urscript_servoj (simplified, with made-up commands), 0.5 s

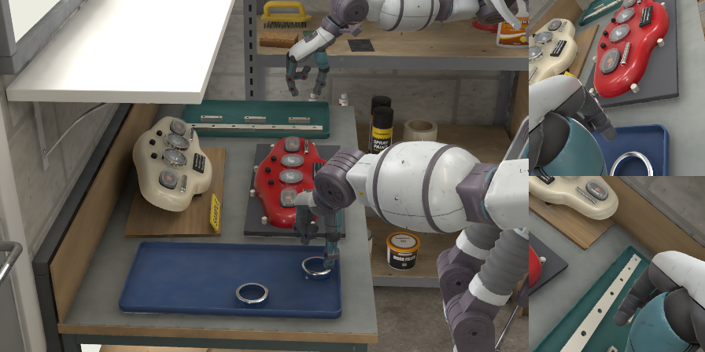R joints -11 52 8 129 41 -61 17, 464 -390 119, 0 0 -100, 98 18 0, 23, tips 21 28 153, 23 88 155, 8 54 93. L joints 11 71 -30 121 71 -40 -27, 432 294 57, 1 0 -100, -51 86 0, 46, tips 21 -13 153, 22 -103 155, 9 -54 93. Torso joints 539. Base. Camera 451 1592 925, 6 -88 -48, -100 -6 -1
right: servoj([-0.1844, 0.9136, 0.1466, 2.2434, 0.7130, -1.0645, 0.2961])
right: rq_move(206)
right: set_thumb([0.021, 0.028, 0.153])
right: set_index([0.023, 0.088, 0.155])
right: set_middle([0.008, 0.054, 0.093])
left: servoj([0.1948, 1.2341, -0.5268, 2.1195, 1.2476, -0.6980, -0.4775])
left: rq_move(157)
left: set_thumb([0.021, -0.013, 0.153])
left: set_index([0.022, -0.103, 0.155])
left: set_middle([0.009, -0.054, 0.093])
set_torso([0.539])
set_base([0.000, 0.000, 0.0000])

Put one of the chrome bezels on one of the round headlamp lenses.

right: servoj([-0.1836, 0.9138, 0.1457, 2.2436, 0.7121, -1.0654, 0.2967])
right: rq_move(205)
right: set_index([0.022, 0.088, 0.155])
right: set_middle([0.008, 0.055, 0.093])
left: servoj([0.1999, 1.2374, -0.5338, 2.0986, 1.2953, -0.6976, -0.5393])
left: set_thumb([0.021, -0.012, 0.153])
left: set_index([0.021, -0.103, 0.155])
left: set_middle([0.009, -0.055, 0.093])
set_base([0.000, 0.000, 0.0002])
